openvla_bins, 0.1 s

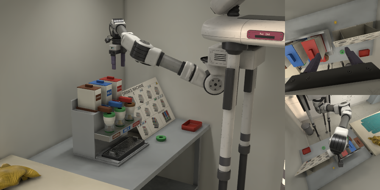R -132 -161 2198, 0 96 28, 50 -24 83, 78. Base. Camera 878, 0 -96 -28

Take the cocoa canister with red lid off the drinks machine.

123 136 115 128 128 128 177 128 128 128
